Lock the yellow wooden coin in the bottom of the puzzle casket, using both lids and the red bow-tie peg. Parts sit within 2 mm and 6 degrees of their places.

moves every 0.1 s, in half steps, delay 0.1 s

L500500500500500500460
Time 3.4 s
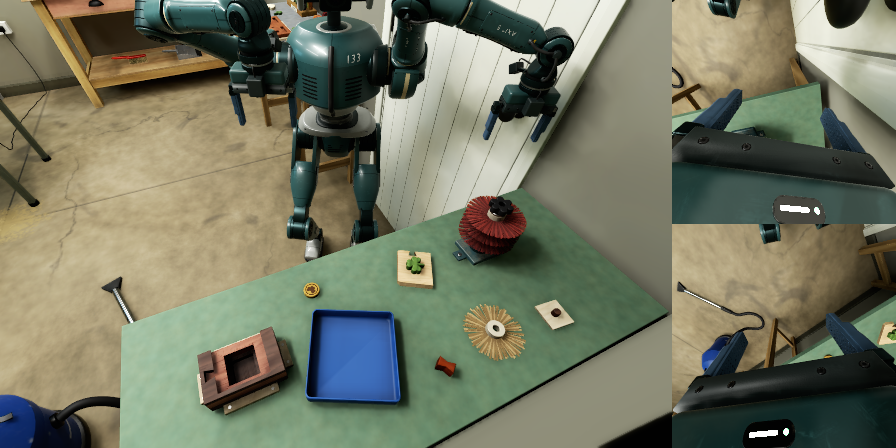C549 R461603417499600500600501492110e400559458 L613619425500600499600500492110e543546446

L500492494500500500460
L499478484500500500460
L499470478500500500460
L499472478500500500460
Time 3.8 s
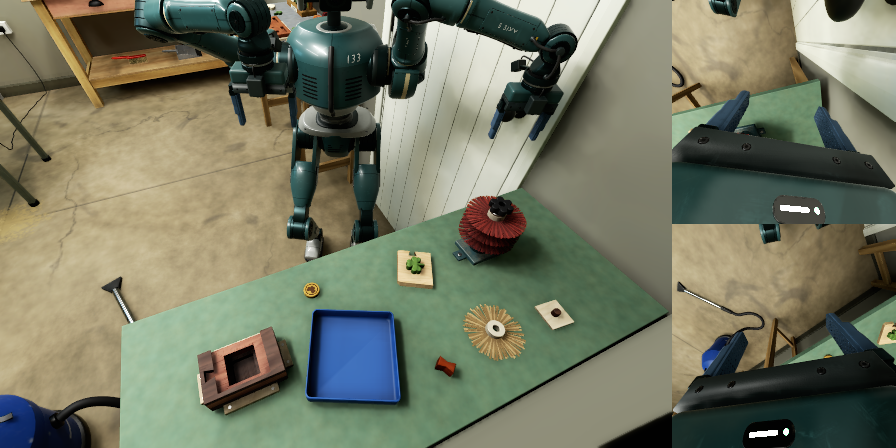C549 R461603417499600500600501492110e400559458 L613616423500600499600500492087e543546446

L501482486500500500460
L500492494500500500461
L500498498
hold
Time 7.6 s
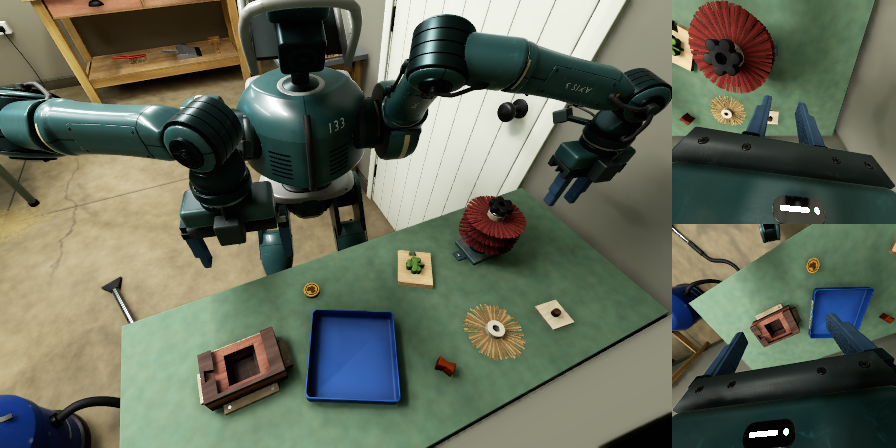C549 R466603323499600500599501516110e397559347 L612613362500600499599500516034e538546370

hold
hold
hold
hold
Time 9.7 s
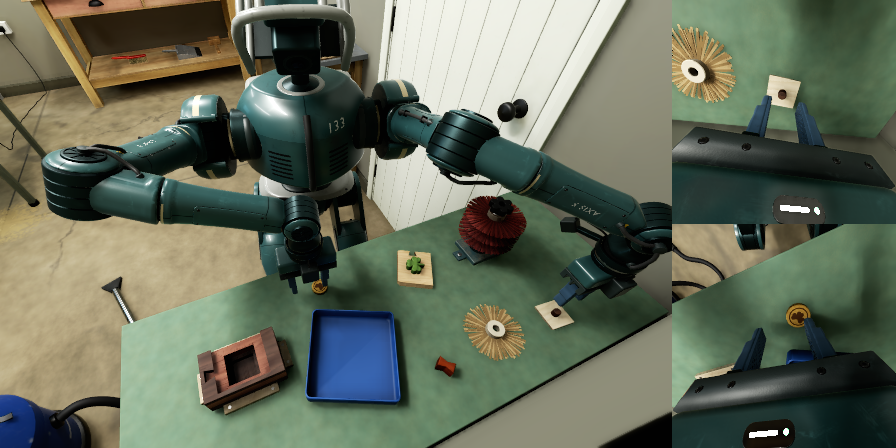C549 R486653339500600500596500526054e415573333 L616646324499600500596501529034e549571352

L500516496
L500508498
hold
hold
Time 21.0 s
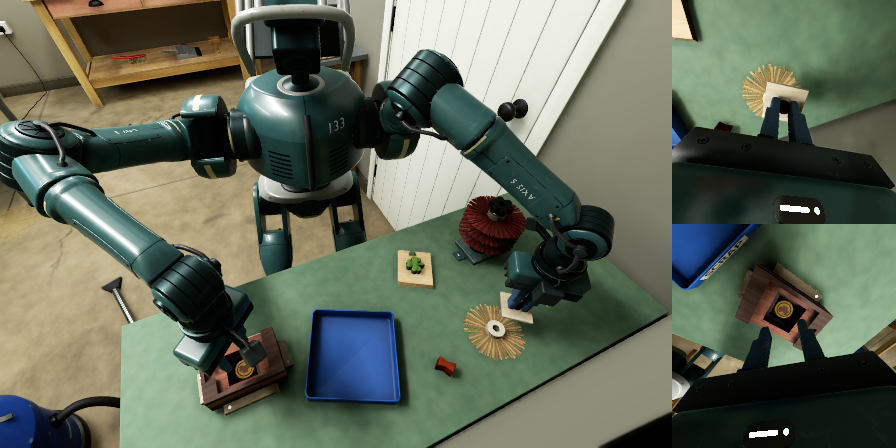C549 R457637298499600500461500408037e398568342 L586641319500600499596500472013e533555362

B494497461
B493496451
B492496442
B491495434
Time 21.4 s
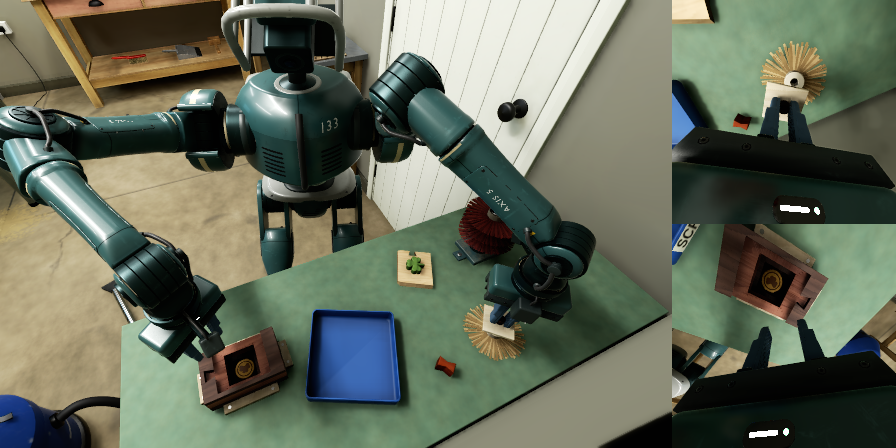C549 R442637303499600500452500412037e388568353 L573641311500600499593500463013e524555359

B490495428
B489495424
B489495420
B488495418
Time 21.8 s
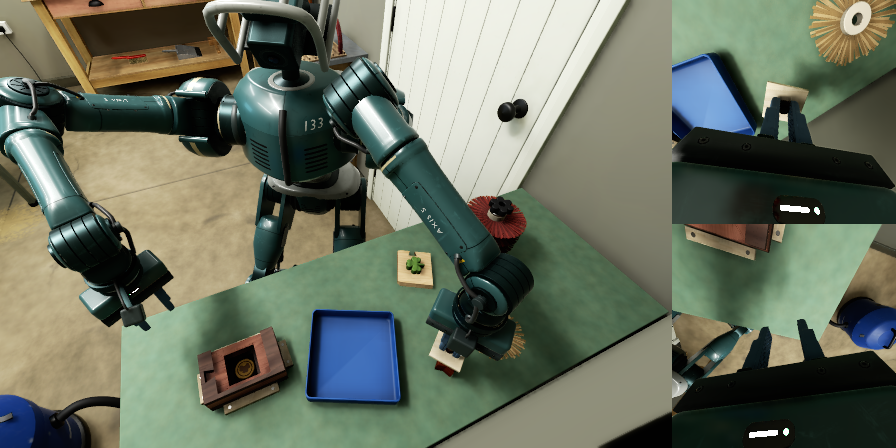C549 R415638318499600500435500424037e373568377 L546641298500600499583500445013e507555355

B488494417
B488494417
B489495418
B489495422
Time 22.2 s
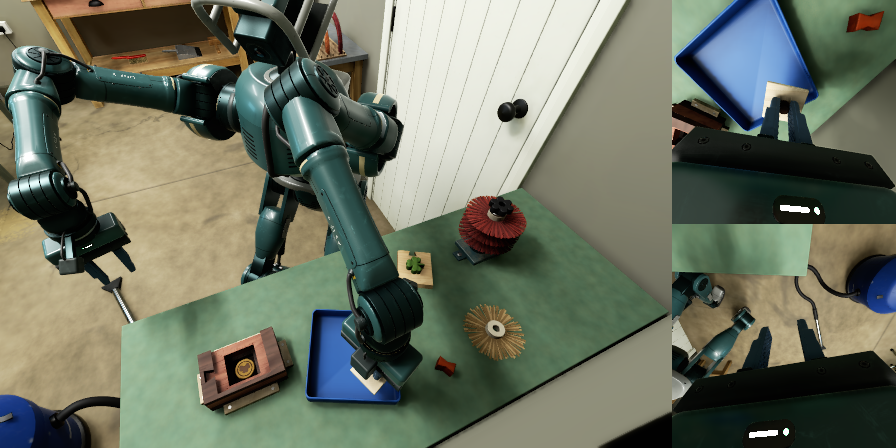C549 R389637341500600500419500442037e361568409 L511641291499600499568500426013e487555356

B490495428
B491495434
B492496441
B493497449
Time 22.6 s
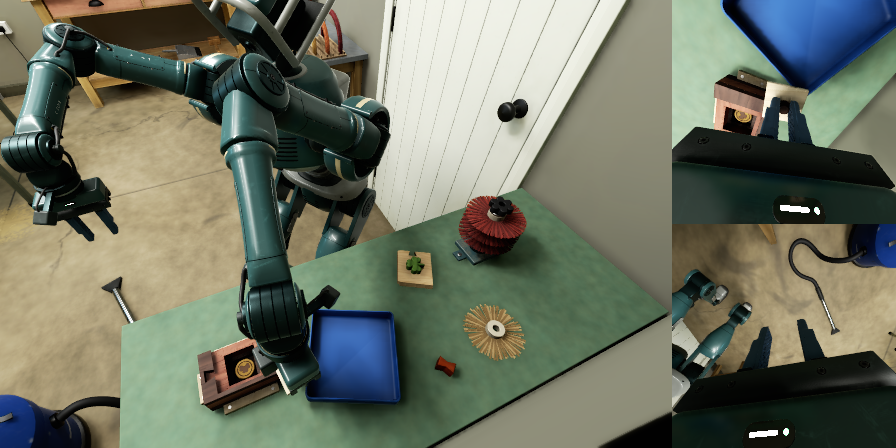C549 R370637367500600500408500460037e358568439 L479641292499600499551500414013e469555360

B494497459
B496498469
B497498480
B499499490
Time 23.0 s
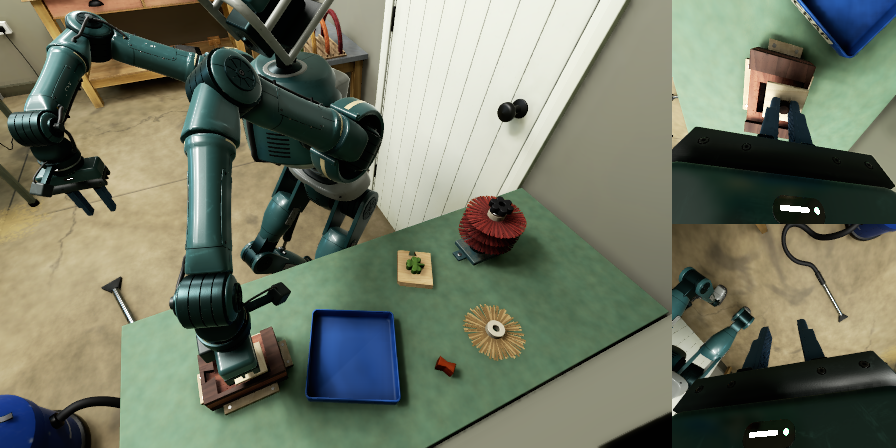C549 R362637383500600500404500472037e359568456 L460641296499600499539500408013e460555365

hold
hold
hold
hold
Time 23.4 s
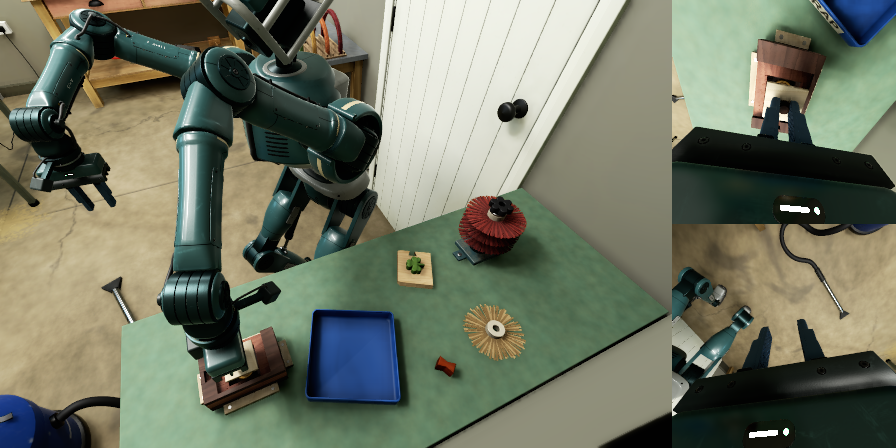C549 R361638386500600501403500474037e359568459 L458641296499600499538500407013e458555365

hold
L500502500
L500506500
L499510501
L499512501
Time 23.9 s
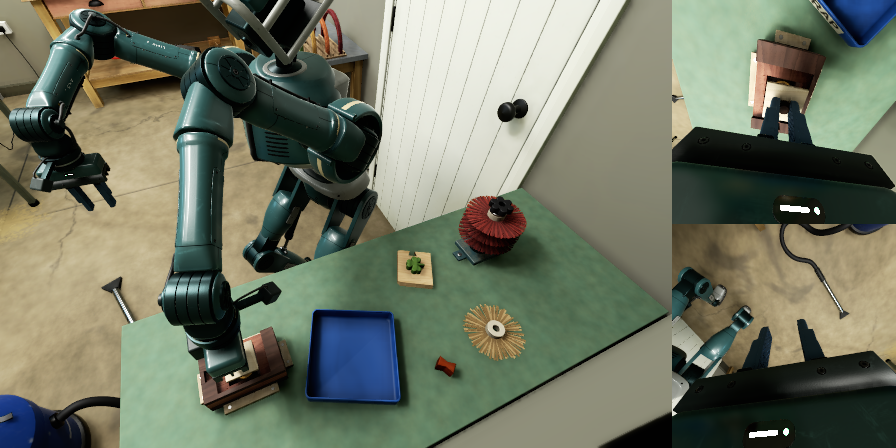C549 R361637386500600501403500474037e359568459 L458641296499600499538500407013e458555365

L499512501
L499512501
L499512501
L499510501
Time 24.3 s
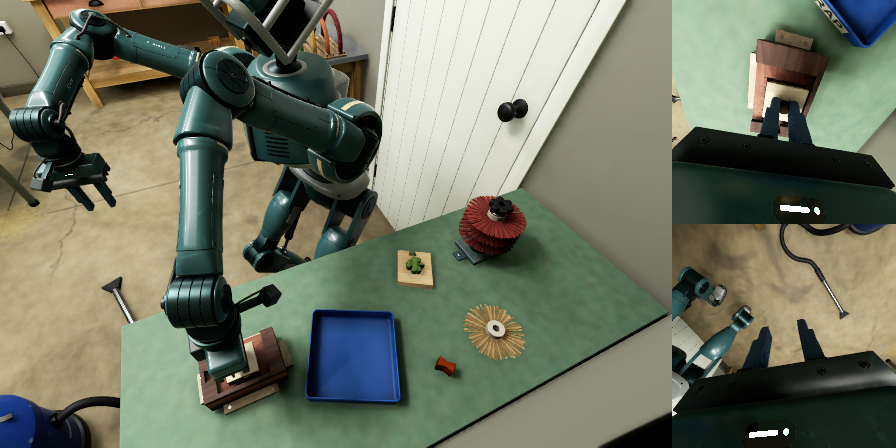C549 R361637386500600501403500474037e359568459 L458644297499600499538500407013e458556365

L499510501500498500500
L499512501
L499512501
L500512500
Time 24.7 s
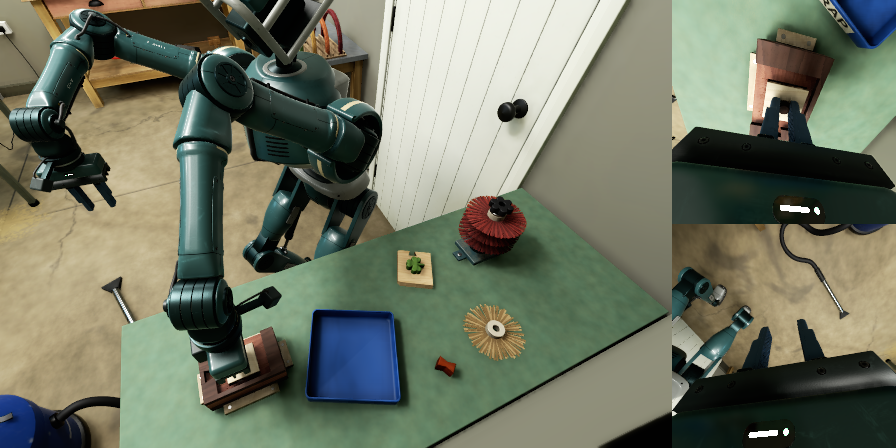C549 R361637386500600501403500474037e359568459 L457646297499600499539500408013e457557364

L500512500
L500512500
L500512500
L500512500
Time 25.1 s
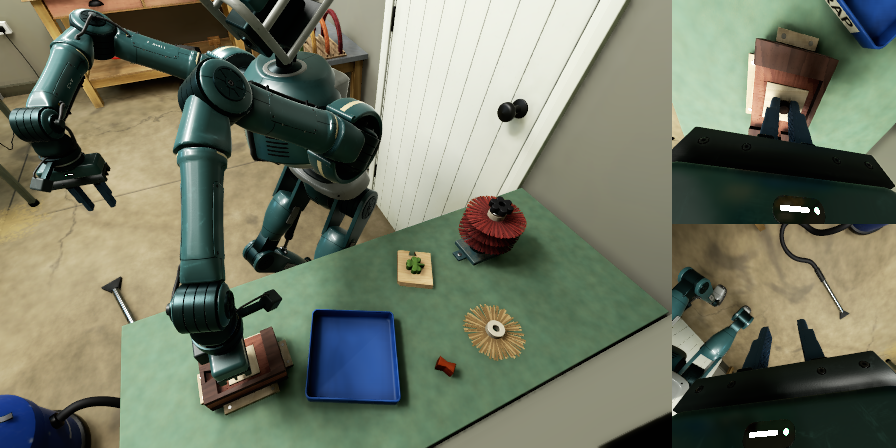C549 R361637386500600501403500474037e359568459 L457648297499600499538500408013e457558364

L500512500
L500512500
L500510500
L500510500
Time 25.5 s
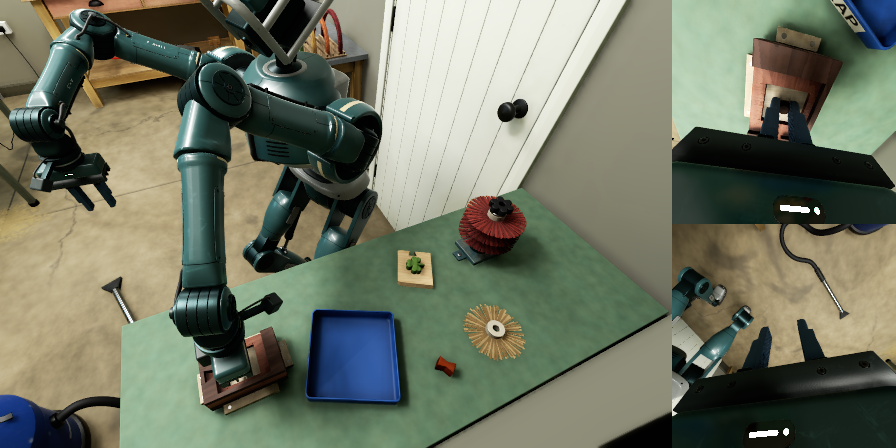C549 R361637386500600501403500474037e359568459 L457651297499600499539500408013e456559363

L500508500
L500506500
hold
hold
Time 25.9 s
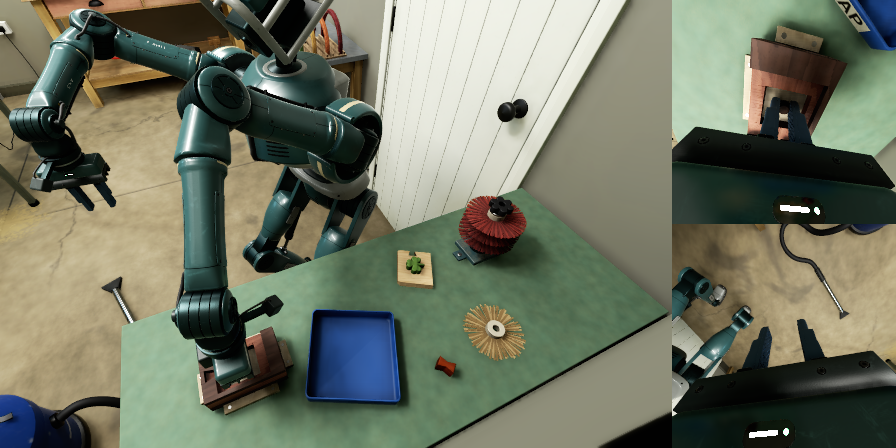C549 R361637386500600501403500474037e359568459 L457652297499600499539500408013e456560362

R517504496500506500523 L500500500500500500511
R536510492500514500500 L500498500
R565516488500534500500 L501484499
R587520484500554500500 L501468499
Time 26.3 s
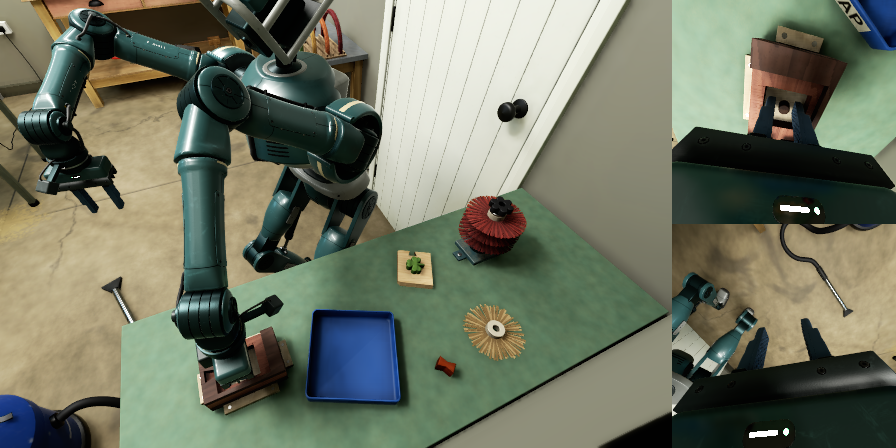C549 R366639385500600501402500481051e360567457 L457652297499600500539500408024e456560362

R601522483500566500500 L500452500e509478514
R604522483500568500500 L501446499e512476514
R605520482499570499500 L510444495e515478511
R604518480499570499500 L519450490e514482505
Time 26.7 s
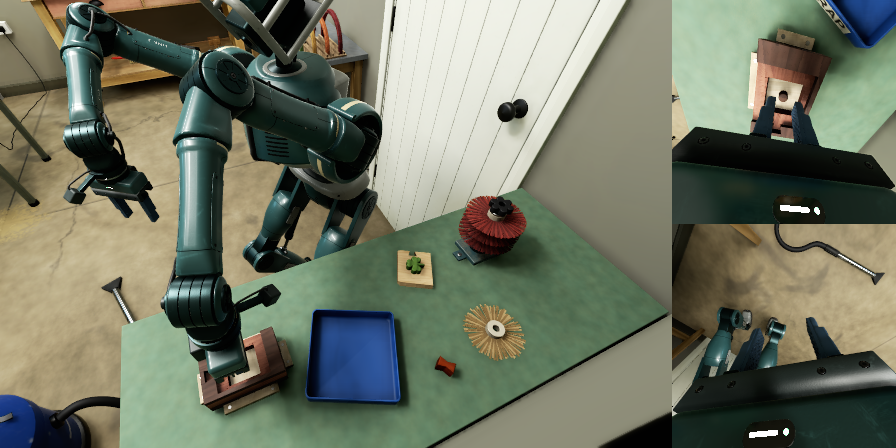C549 R387643381499600501403499526060e365563449 L458642297499600499538500408024e458556365

R604516480500570500500 L526452486e518482498
R604512480500570500500 L530456484e521482495
R605510482499570499500 L529466486e519486493
R605506482499570499500 L523474489
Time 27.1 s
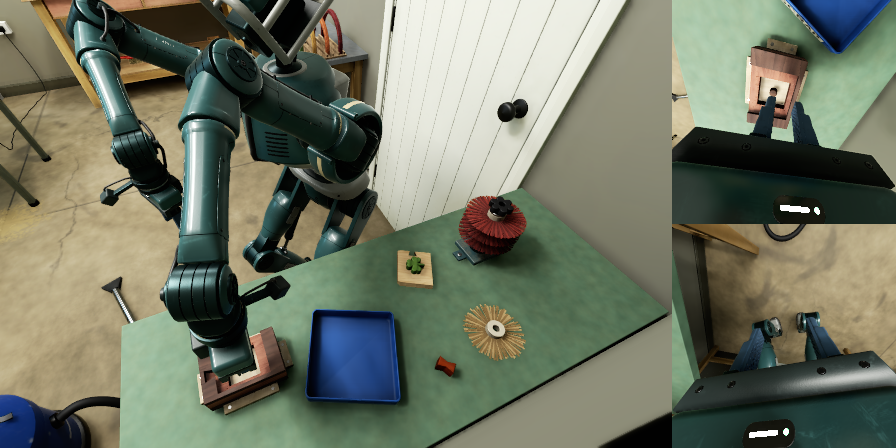C549 R408646377499600501428499569060e377557437 L463633294499600499538500408024e461552365

R600504482499562499500e580474453 L511486494
R588504483499552499500e576478461
R565502488499534499500 L500500500
R542500492501518499500
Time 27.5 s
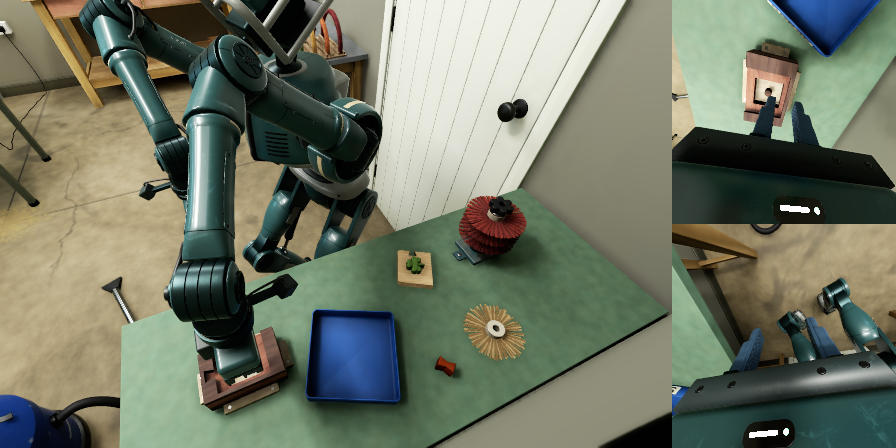C549 R428647374499600500463500593060e396551426 L465630293499600499538500408024e463551364

R520500496
hold
hold
hold
B500500502
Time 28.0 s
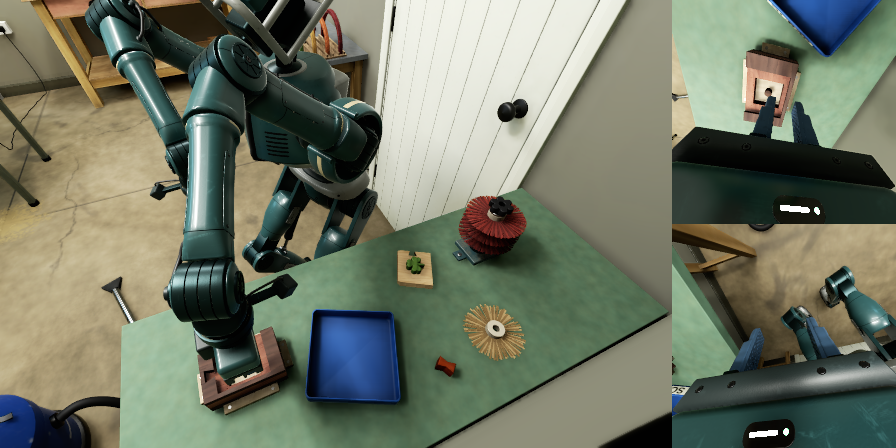C549 R431647373500600501466499594060e397551425 L465630293499600499538500408024e463551364

B501501508
B501503517
B502504526
B503505535
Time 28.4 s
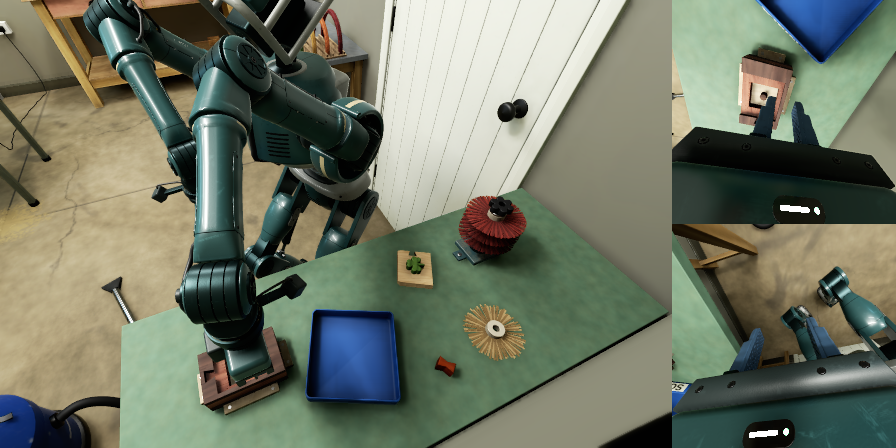C549 R433647371500600501463499593060e398551423 L470630292499600499541500409024e465551363

B504506543
B504508551
B504509558
B505510565
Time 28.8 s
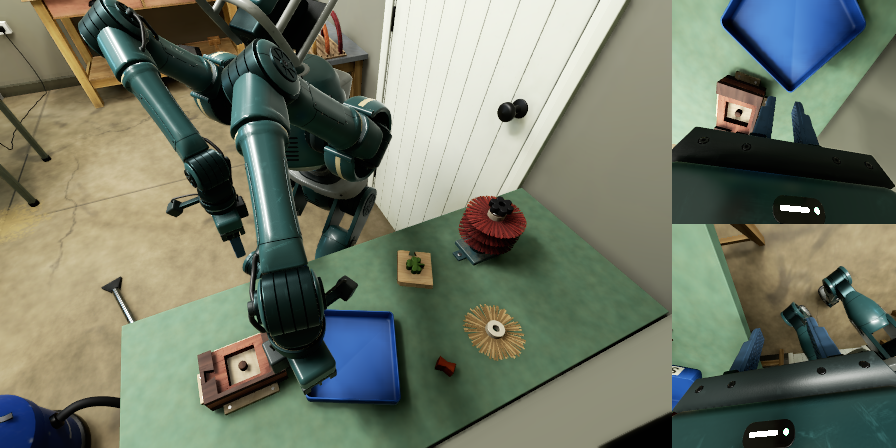C549 R447647362500600501449499586060e404551407 L495630289499600499555500416024e480551359

B505510571
B505511576
B505512579
B506513582
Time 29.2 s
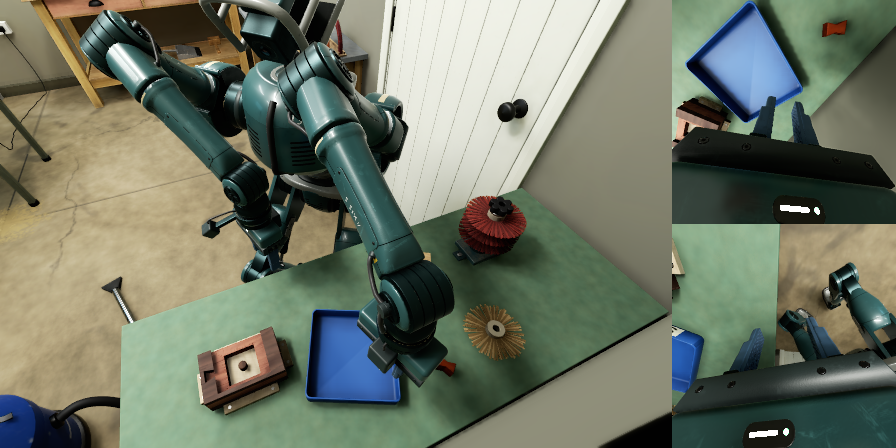C549 R464647353499600501434499575060e412551392 L525630291499600499569500428024e495551357

B506513585
B506513586
B506513586
B506513585
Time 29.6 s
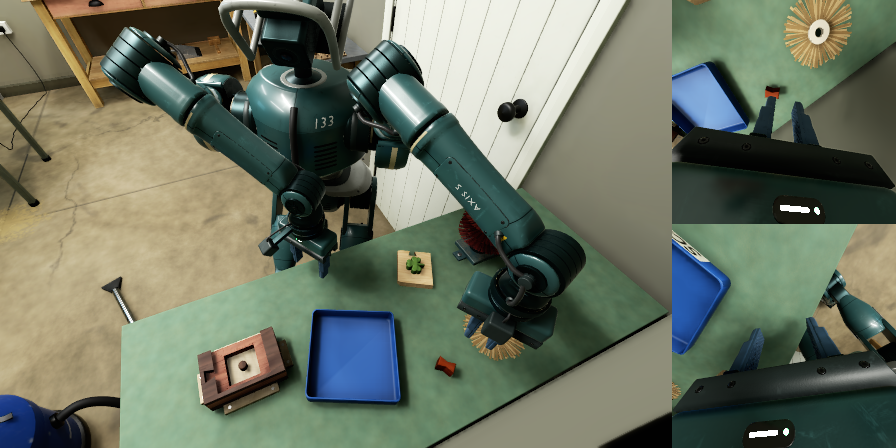C549 R489647348499600500418499557060e429551373 L564630302499600499585500447024e518551358

B506512584
B506512581
B506511577
B506511573
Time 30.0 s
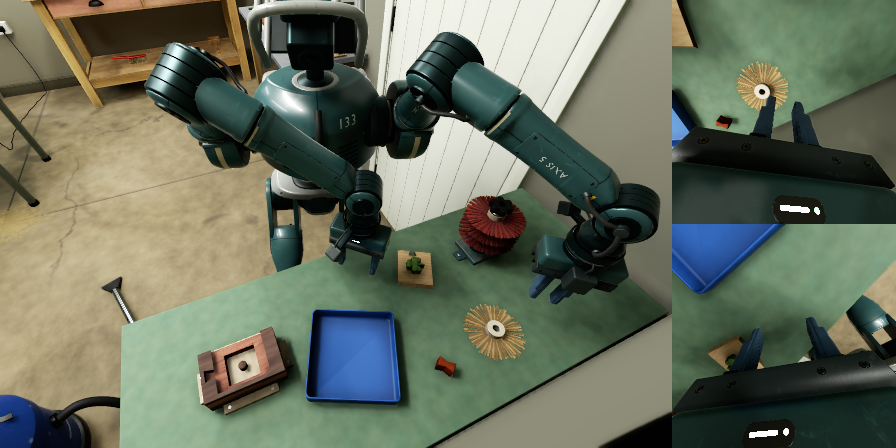C549 R514647348499600500407499536060e450551358 L597630321500600499595500469024e540551365

B505510567
B504509561
B504508554
B504507546
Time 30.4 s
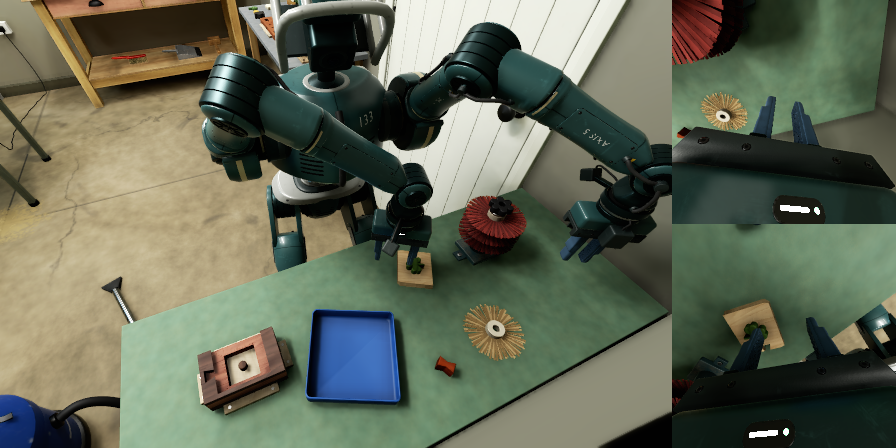C549 R534647353499600500402499518060e470551350 L620630342500600499599500487024e556551375

B503506538
B502504530
B501503521
B501502512
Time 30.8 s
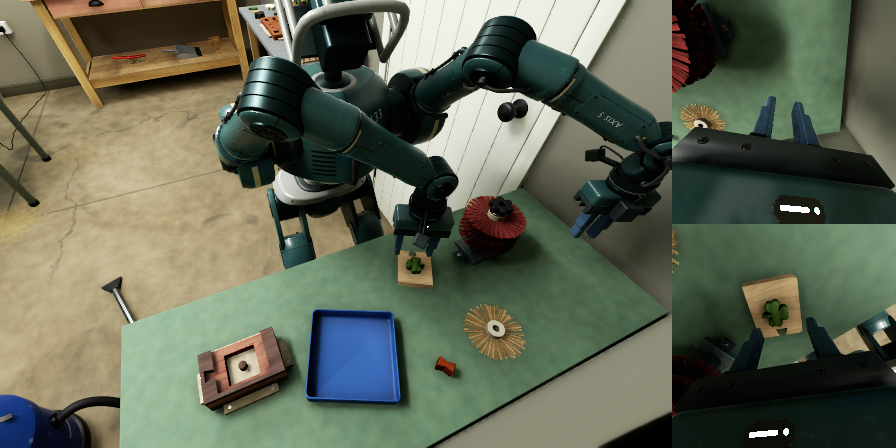C549 R544647357499600500400499507060e482551347 L631630356500600499600500498024e565551382

hold
hold
hold
hold
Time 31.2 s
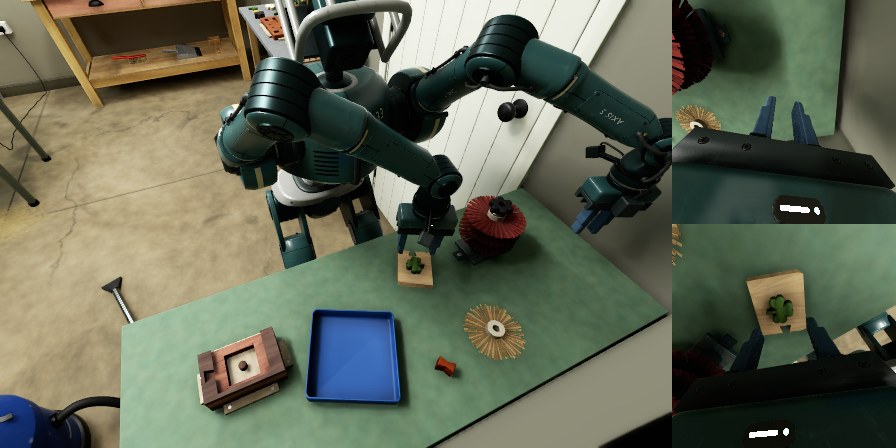C549 R545647357499600500400499506060e484551347 L632630357500600499600500499024e566551383

hold
R502508488500506500500
R501516477500510500500
R502526475500510500500
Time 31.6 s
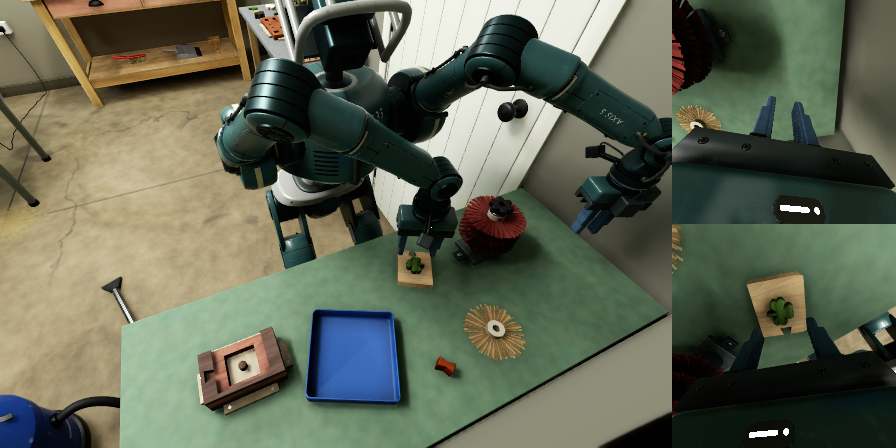C549 R545649355499600500400499510060e485552346 L632630357500600499600500499024e566551383

R502532482500508500500
R501534492
R501530498498502499500
R500518500
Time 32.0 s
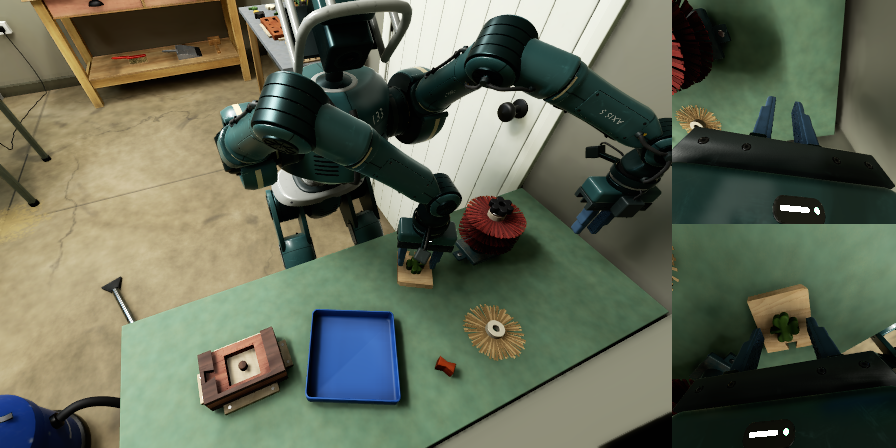C549 R546654353499600500401499513060e486554345 L632630357500600499600500499024e566551383

R500506500
hold
R500500500500500500460
R500500500500500500460
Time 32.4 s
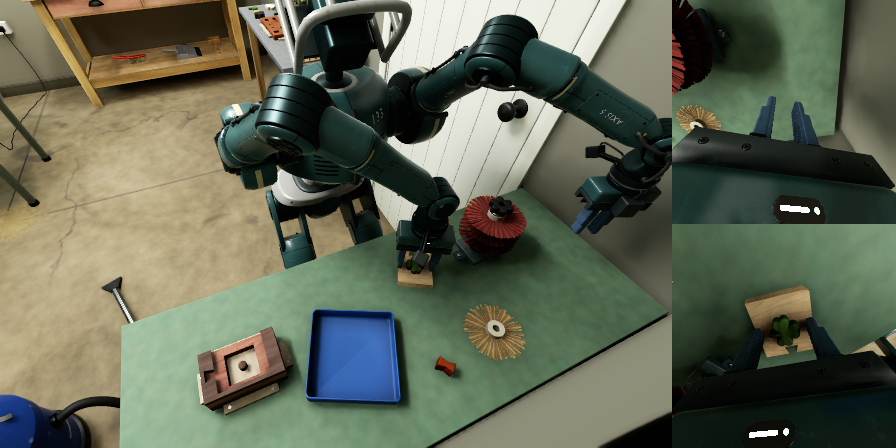C549 R546656353499600499401499513059e488555345 L632630357500600499600500499024e566551383

R500500500500500500460
R500500500500500500460
R500500500500500500490
R500500500500500500490
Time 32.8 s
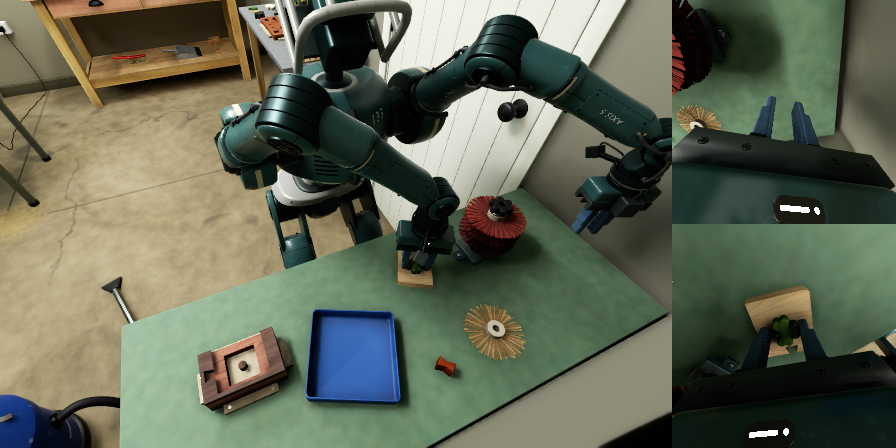C549 R546656353499600499401499513039e488555345 L632630357500600499600500499024e566551383

R500500500500500500490
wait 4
R500492500
R498482499
R487466496500492500500
R470454490500478500500
R442452478502460501500
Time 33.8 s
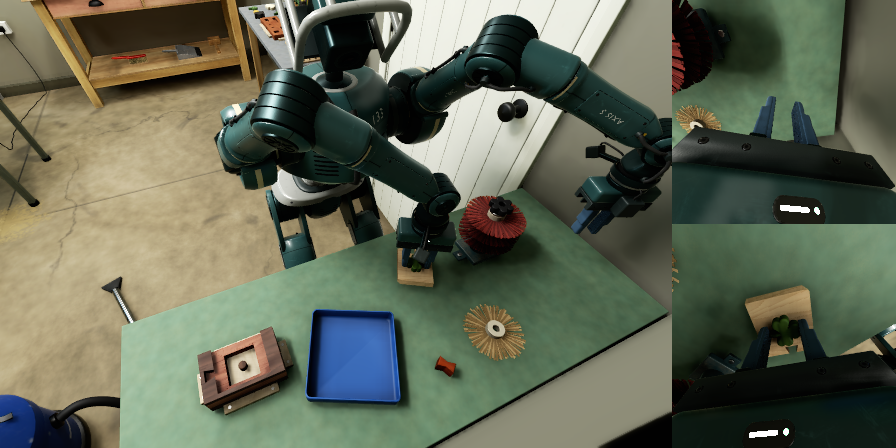C549 R545653352499600499401499511039e485553345 L633630357500600499600500499024e566551383

R417456470502446501500
R403466463500438500500
R399472462500436500500
R396480463499436502500
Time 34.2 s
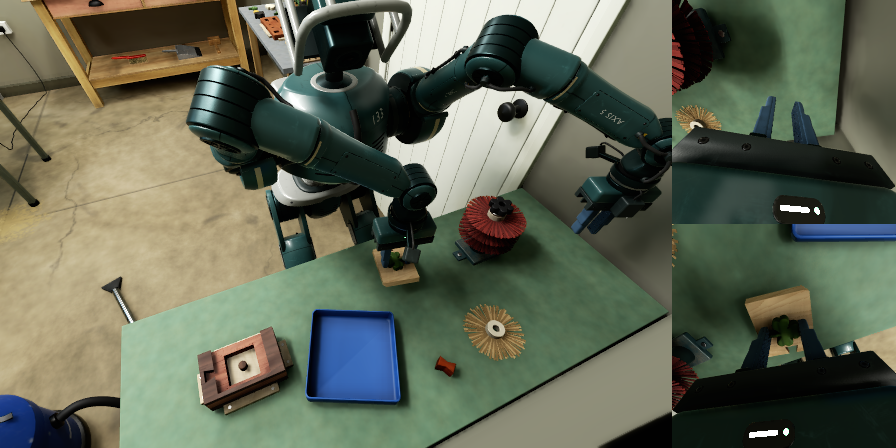C549 R527643346500600500404500471039e460550337 L632630357500600499600500499024e566551383

R396484463499436502500
R396486463499436502500e380522491
R395486460499436502500e378528499
R395488460499436502500e376538505
